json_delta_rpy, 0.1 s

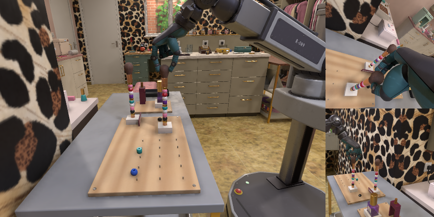R 668 -3 225, 0 1 -100, 80 -60 -1, 26, tips 15 27 121, 24 68 123, 6 68 123, -8 30 72, -16 30 62. Base. Camera 808 599 316, -20 -91 -35, -98 22 -2

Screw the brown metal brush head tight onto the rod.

{"arm": {"rotation": {"roll": 0.1, "pitch": 0.0, "yaw": -11.7}, "grip": 0.12, "thumb": {"thumb_x": -0.4, "thumb_y": -1.3, "thumb_z": 1.0}}}
